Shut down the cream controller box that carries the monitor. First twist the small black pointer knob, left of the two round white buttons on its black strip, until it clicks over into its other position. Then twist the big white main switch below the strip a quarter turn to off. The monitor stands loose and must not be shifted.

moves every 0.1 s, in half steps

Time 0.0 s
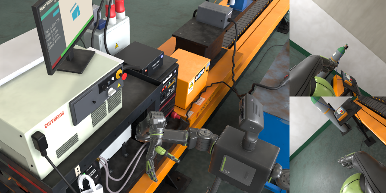C540 R523754437563533429423542452096t515488623i521606624m504606625r487607622l472604602e501793523 L639754364402515509511516598096t515512623i521394624m504394625r487393622l472396602e706825393

R500498503 L500498503
hold
Ri501500500r500489501l500498501
Ri502500500m501500500r500458494l502476507
Ri502500500m502500500r502437467l506446496
Rm502500500r503449447l507439468
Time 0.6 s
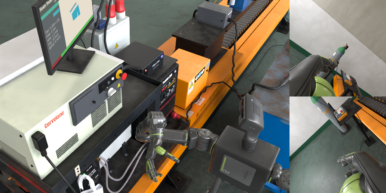C540 R523754437563533429423542452096t515488623i523605624m505606625r488563614l474577609e501793523 L639754364402515509511516598096t515512623i521394624m504394625r487393622l472396602e706825393

Rr502476456l505461455
Rl501489465
Rr500500496l500501484
Rt500501500i501499500m500499500r500501496
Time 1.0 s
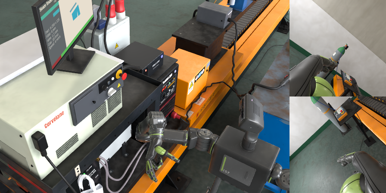C540 R523754437563533429423542452096t515488623i523606624m506606625r490539570l478539563e501793523 L639754364402515509511516598096t515512623i521394624m504394625r487393622l472396602e706825393

R502494501497498497500t500512501i500485501m500488500r500501496l501500497
R503486500491498492500i500485501
R503478497486496489500t500514501i500487500m500488500
R504470495481494485500t500512500i500489500m500488500
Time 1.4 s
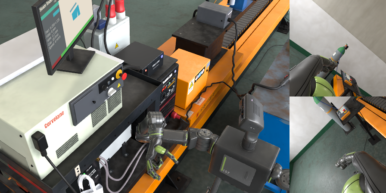C540 R523751437565526429426543448077t515500624i523590625m506594625r490540566l479539560e501794523 L639754364402515509511516598096t515512623i521394624m504394625r487393622l472396602e706825393

R502464494478492479500t500513500i500488500m500488500
R502460494475492477500t500513500i500488500m500488500
R502458494474490476500t500512500i500488500m500488500
R503458497474490476500t500510500i500490500m500488500
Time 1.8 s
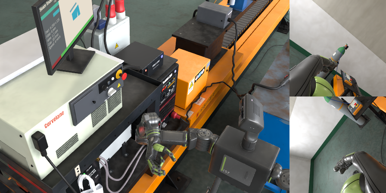C540 R524744435572506430436544438050t515514624i523577625m506581625r490540566l479539560e501797522 L639754364402515509511516598096t515512623i521394624m504394625r487393622l472396602e706825393

R501458498474490476500t500509500i500495500m500490500
R500458500474490476500t500502500i500497500m500495500
R500458503475490474500t500503500m500497500
R499460504475492474500t500502499i500497499m500498499l500500499
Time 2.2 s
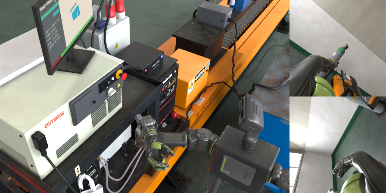C540 R524733435575476439451542423032t515522625i523569625m506570625r490540566l479539560e501802520 L639754364402515509511516598096t515512623i521394624m504394625r487393622l472396602e706825393

R498460506475492474500t501511498i500494499m500494498r500501498l500500498
R496460507475490474500t500504500i500498500m500498500r500500499l500500499
R492460509473490473500t500508498i500497499m500496499r500500498l500500498
R491464511475490474500t499495501i500503501m500503501r500500501l500500501
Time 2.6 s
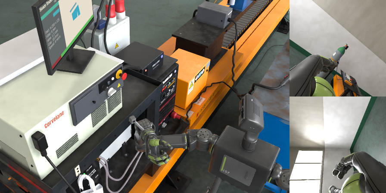C540 R523723436572451451465535413021t515530624i523565625m506566625r490540565l479539558e501806517 L639754364402515509511516598096t515512623i521394624m504394625r487393622l472396602e706825393

R493464512475490474500
R492464516475490474500
R490466518475490474500
R488468518475490474500
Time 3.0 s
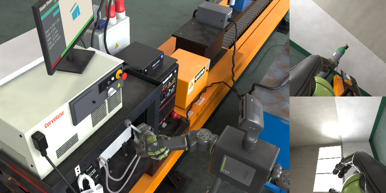C540 R520715440563430467478524406028t515525624i523568626m506568625r490540566l478539560e502811513 L639754364402515509511516598096t515512623i521394624m504394625r487393622l472396602e706825393

R488468521475488474500
R487470523475488474500
R485474524475490474500
R484476526475490474500
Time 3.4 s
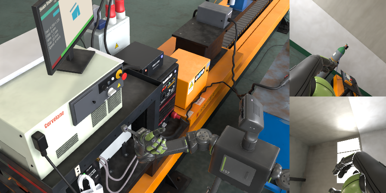C540 R517708444550414486489510401029t515525624i523568626m506568625r490540566l478539560e503816507 L639754364402515509511516598096t515512623i521394624m504394625r487393622l472396602e706825393

R481476529475490474500
R480478530478490474500
R479480532478490474500
R480482533476490472500
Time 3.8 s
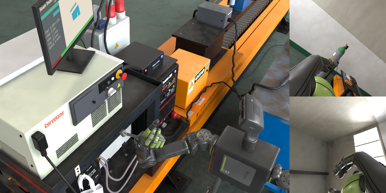C540 R511704451532405505497494400029t515525624i523568626m506568625r490540566l478539560e505820503 L639754364402515509511516598096t515512623i521394624m504394625r487393622l472396602e706825393

R479484535475488474500
R478486536475488474500
R476490535476490472500
R477490538476490472500
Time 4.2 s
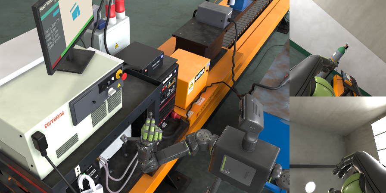C540 R505701459511403524503476403029t515525624i523568626m506569625r490540566l478539560e507823499 L639754364402515509511516598096t515512623i521394624m504394625r487393622l472396602e706825393

R477492541478488474500
R476494542475488474500
R476498542475490474500
R475500539476488472500
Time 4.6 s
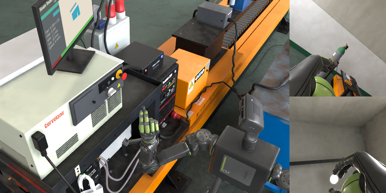C540 R499700467489409540504459409029t515525624i523568626m506569625r490540566l478539560e507824497 L639754364402515509511516598096t515512623i521394624m504394625r487393622l472396602e706825393

R476502542478488474500
R476504545478488474500
R476506545476488472500
R477508543476488472500
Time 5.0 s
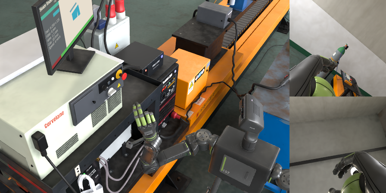C540 R492702477468421552503444417029t515525624i523568626m506569625r490540566l478539560e508824497 L639754364402515509511516598096t515512623i521394624m504394625r487393622l472396602e706825393

R477510543478488474500
R476512545476488475500
R476516545475488474500
R477518543476488472500
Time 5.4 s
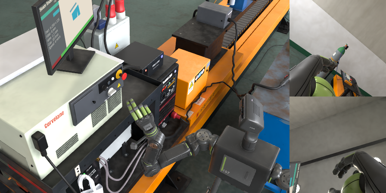C540 R486706486448439560497431428029t515525624i523568626m506569625r490540566l478539560e509824492 L639754364402515509511516598096t515512623i521394624m504394625r487393622l472396602e706825393

R477520543478486474500
R477522546476486475500
R479524545476486475500
R479526545478486474500
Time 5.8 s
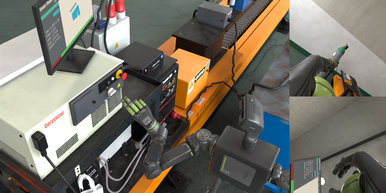C540 R480712495432461562490421440029t515525624i523568626m506569625r490540566l478539560e511822488 L639754364402515509511516598096t515512623i521394624m504394625r487393622l472396602e706825393

R480528543478486474500
R480530543478486474500
R481530542478488474500
R484530536479490478500
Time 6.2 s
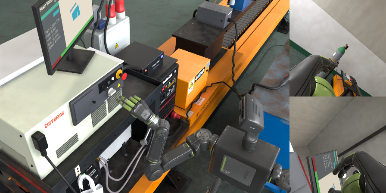C540 R475719503420486559479415451029t515525624i523568626m506569625r490540566l478539560e512819484 L639754364402515509511516598096t515512623i521394624m504394625r487393622l472396602e706825393

R489524530483490483500
R491518524489492485500
R494512516492496491500
R498504509
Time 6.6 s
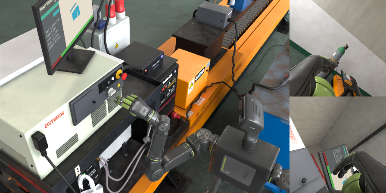C540 R472724507416500555473413458029t515525624i523568626m506569625r490540566l478539560e513817482 L639754364402515509511516598096t515512623i521394624m504394625r487393622l472396602e706825393

hold
hold
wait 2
R502498507
hold
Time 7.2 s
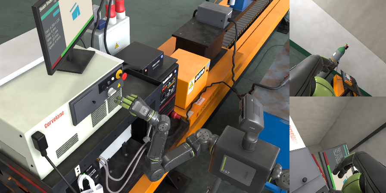C540 R473724508416500555473413458029t515525624i523568626m506569625r490540566l478539560e513817482 L639754364402515509511516598096t515512623i521394624m504394625r487393622l472396602e706825393

R501498506
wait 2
R501498506
R496496517
R492494532
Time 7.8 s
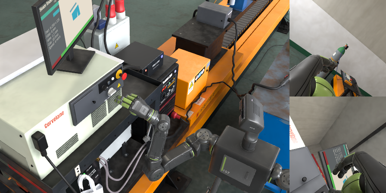C540 R472724509416500555473413458029t515525624i523568626m506569625r490540566l478539560e512817483 L639754364402515509511516598096t515512623i521394624m504394625r487393622l472396602e706825393

R483492546
R475490555
R470490558
R467492553
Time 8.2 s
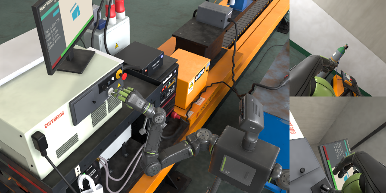C540 R467722519416500555473413458029t515525624i523568626m506569625r490540566l478539560e509814489 L639754364402515509511516598096t515512623i521394624m504394625r487393622l472396602e706825393

R466496542
R466496534 L502498501
R469498529
R472498524499500502500
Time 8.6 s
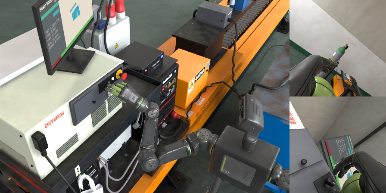C540 R459722526416500555473413458029t515525624i523568626m506569625r490540566l478539560e506814495 L639754364402515509511516598096t515512623i521394624m504394625r487393622l472396602e706825393

R480498518
R487498513
R495498509
hold
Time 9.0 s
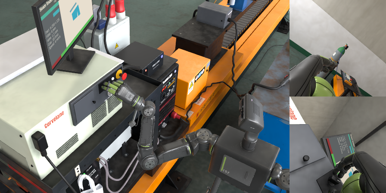C540 R456722529416500555473413459029t515525624i523568626m506569625r490540566l478539560e505814497 L639754364402515509511516598096t515512623i521394624m504394625r487393622l472396602e706825393

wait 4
R502498501
hold
hold
hold
Rt500505500i500494500m500495500
hold
Rt500505500i500494500m500495500
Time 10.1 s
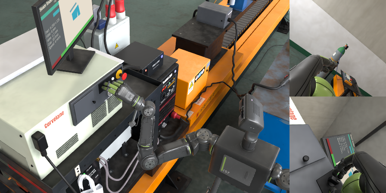C540 R456722529416500555473413459021t515528624i524564626m506565625r490540566l478539560e505814497 L639754364402515509511516598096t515512623i521394624m504394625r487393622l472396602e706825393

Rt500504500i500494500m500495500
Rt500504500i500494500m500495500
Rt500504500i500493499m500495500
Rt500504500i500498499m500495500
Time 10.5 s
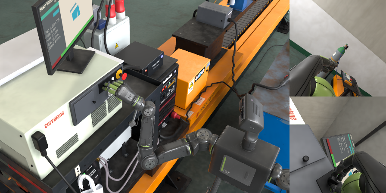C540 R456722529416500555473413459011t515533624i524559626m506560625r490540566l478539560e505814497 L639754364402515509511516598096t515512623i521394624m504394625r487393622l472396602e706825393

Rt500504500m500497500
Rt500505500m500500499
R502500504t500505500m500501499
Rt501504498i499497499m500496498
Rt501513495i498491497m500490496r500500498l501500498
Rt502521491i498487495m499486494r500500497
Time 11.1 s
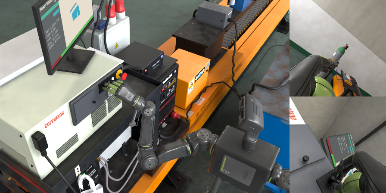C540 R456722529416500555473413459005t515538624i524558625m506558625r490540565l479539559e505814497 L639754364402515509511516598096t515512623i521394624m504394625r487393622l472396602e706825393

Rt503523490i498486495m499486494l501501497
R503500503505500497500r500500497
R503500503516500490500r500500497l501500498
R502500501528500482500l500500498
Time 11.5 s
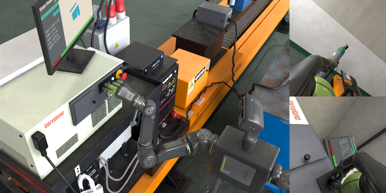C540 R456722529416499555471416454004t516538624i524558626m506557625r490540562l479540556e505813499 L639754364402515509511516598096t515512623i521394624m504394625r487393622l472396602e706825393

R502500501539500472500r500500497l500500498
R502500501545500467500
R503502503549500465500t501522490i497486494r500501497l500501498e489456548
R502502504551500464500
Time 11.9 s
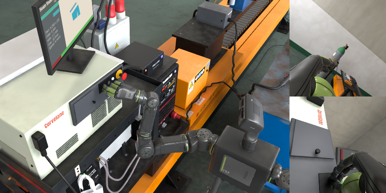C540 R456721528416499555454447429004t515539624i525558626m506558626r490541558l478540553e502806509 L639754364402515509511516598096t515512623i521394624m504394625r487393622l472396602e706825393

R502502504551500464500
R502504504549500465500r500501498l500501498
R503504505546500466500
R503504505540500471500
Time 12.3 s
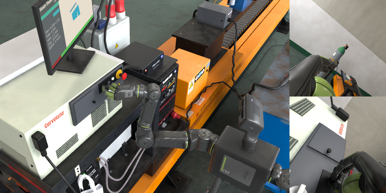C540 R455721528416499555446487417004t514539623i524558625m506558626r490542556l478542551e501795517 L639754364402515509511516598096t515512623i521394624m504394625r487393622l472396602e706825393

R503504505529500477500t504521491i497487495r499501499
R505504507517500486500
hold
hold
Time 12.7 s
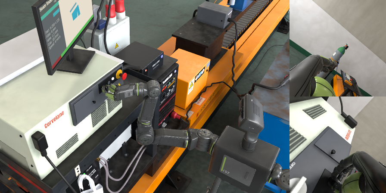C540 R456721528416499554446501416005t514538624i524558625m506558626r490542556l478542551e502791519 L639754364402515509511516598096t515512623i521394624m504394625r487393622l472396602e706825393

Rt503516494i498490496m500490495r500501500
R506504505t501506498i499496499m500496498r500501500
R507504504t500499500i500501500m500501500r500499500
R512504502t500497500i500503500m499503500r500499500
R519502495496500502500t500495500i500504500m500504500
R527500489489500507500t501488500i500510499m500510499r500499504l501499504
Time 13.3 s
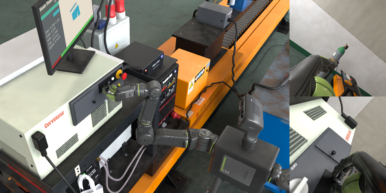C540 R457722528416500555445500416012t514536624i524563626m506563626r490542556l478542551e502791519 L639754364402515509511516598096t515512623i521394624m504394625r487393622l472396602e706825393

R527500489481500513500t501490501i500510499m500509499l500499503e498518480
R523502491475500518500i500506500m500506499r500499507l501498506e498526477
R519506495471500520500i500500501m500500499l500500503
R517510501469500521500i500497500m500498500r500500504l500500503
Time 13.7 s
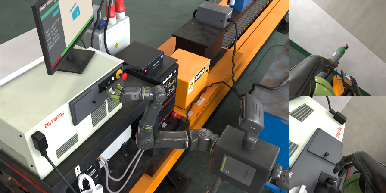C540 R462723525416500554447478418030t514526625i524571626m506570625r490540563l478540557e501797515 L639754364402515509511516598096t515512623i521394624m504394625r487393622l472396602e706825393

R515512507469500521500t501499500r500500502l500500502
R512514510468500520500r500500502
R512514510471500520500
R512516510471502520500r500500501l501500501
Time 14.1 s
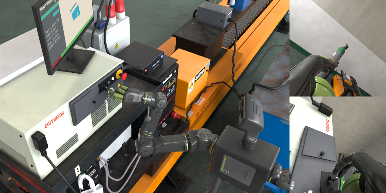C540 R465726527416499554453452426029t515525625i524568625m506569625r490540565l478540559e501806512 L639754364402515509511516598096t515512623i521394624m504394625r487393622l472396602e706825393

R510516513471502520500
R508516512469500521500l501499501
R507514514469500521500
R506514515471500520500
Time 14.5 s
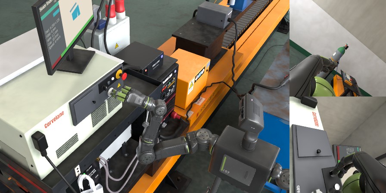C540 R466730529416499554462430440029t515525625i524568625m506569625r490540566l479539560e503816506 L639754364402515509511516598096t515512623i521394624m504394625r487393622l472396602e706825393

R506514515471500520500
R506516515468500520500
R506516515468500520500
R503516515471502520500
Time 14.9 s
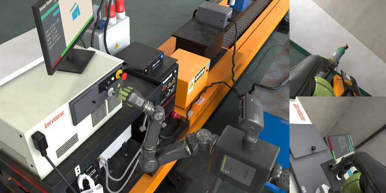C540 R467734532416500554473413458029t515525625i524568625m506569625r490540566l479539560e507825499 L639754364402515509511516598096t515512623i521394624m504394625r487393622l472396602e706825393

R499514517471502520500
R498512519471500520500
R493510518471500520500
R490508518471502520500
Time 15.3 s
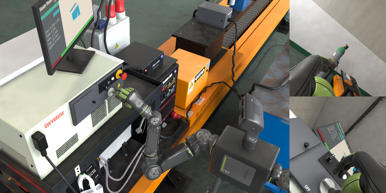C540 R466737535416500554487403479029t515525625i524568625m506569625r490540566l479539560e512830491 L639754364402515509511516598096t515512623i521394624m504394625r487393622l472396602e706825393

R486504517472502518500
R484500516476500517500
R484500516485500511500
R486500514
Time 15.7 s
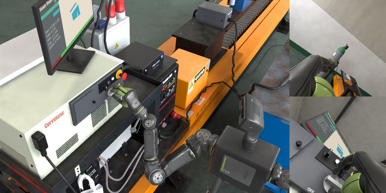C540 R463738538416499554498400496029t515525625i524568625m506569625r490540566l479539560e515829484 L639754364402515509511516598096t515512623i521394624m504394625r487393622l472396602e706825393

hold
hold
hold
hold
Rt500505500i500496500m500495500
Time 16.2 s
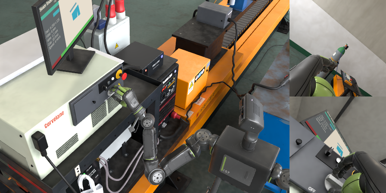C540 R462738539416499555498400496029t515525625i524568625m506569625r490540566l479539560e515829485 L639754364402515509511516598096t515512623i521394624m504394625r487393622l472396602e706825393

hold
Rt500505500i500496500m500495500
Rt500505500i500495500m500495500
Rt500504500m500495500
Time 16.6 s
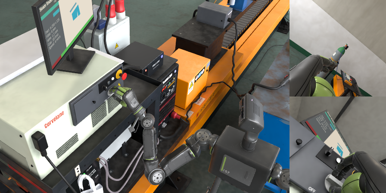C540 R462738539416499555498400496016t515531625i524562625m506562625r490540566l479539560e515829485 L639754364402515509511516598096t515512623i521394624m504394625r487393622l472396602e706825393

Rt500505500i500495500m500495500
Rt500505500i500495500m500495500
Rt499505500i500495500m500495500
Rt499501500i500495500m500495500
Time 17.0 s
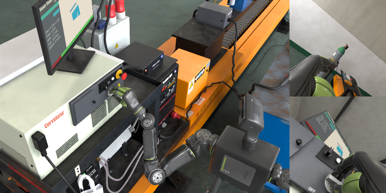C540 R462738539416499555498400496007t515535625i524558626m506557626r490540566l479539560e515829485 L639754364402515509511516598096t515512623i521394624m504394625r487393622l472396602e706825393

Rt500509497i499496499m500496498
Rt503525489i497489495m499489493r500500497l500500498
Rt505539479i496482491m499483489
R502498504504500495500t506540477i496480490m499481488r500500497l501500497
R502498504515500489500i496479490m500480488r500500497l501501497
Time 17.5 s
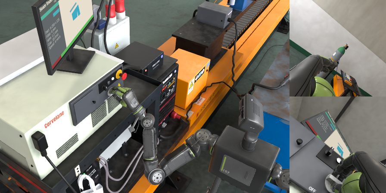C540 R462738539416500555497400495004t515538624i524557625m504556625r490540563l479539557e514829486 L639754364402515509511516598096t515512623i521394624m504394625r487393622l472396602e706825393

R503498503528500482500e477510556
R503500503540500473500m500481489r500500497l500500498
R502500504547500469500m500482490r500500497l500500498
R503500503549500465500t503538478i497476489m500483490l500500498
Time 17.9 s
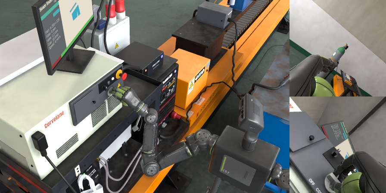C540 R462738539416499555480407468003t519538624i523559626m505553624r490540560l479539554e508831502 L639754364402515509511516598096t515512623i521394624m504394625r487393622l472396602e706825393

R502502501552500465500t501538478i497475488m500485491r500501497l500501498
R502502501553500464500e480470584
R502502501552500462500t498537479i499472487m500487492l500501498
R503502503552500462500
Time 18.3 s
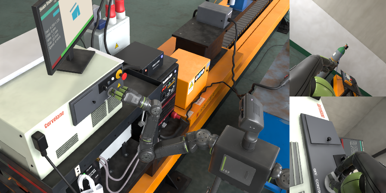C540 R462738539416499555460434437002t520539624i521560626m505552624r490541557l479540552e503824520 L639754364402515509511516598096t515512623i521394624m504394625r487393622l472396602e706825393

R502504504552500462500t498537479i498473487r500501499l500501499
R502504504551500464500
R503504505549500465500t498537479i496475488m498483490r500501499
R503504505546500466500e506446562
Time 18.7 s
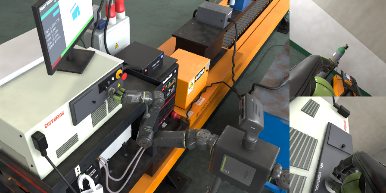C540 R462738539416498554448474419003t516539624i524558625m507556625r490542556l478541551e503814537 L639754364402515509511516598096t515512623i521394624m504394625r487393622l472396602e706825393

R505502507538502469500t501537479i495478490m498480489r499501499
R505500507528500479500t505537479i494482491m499477487
R505500507516500487500
R504502508
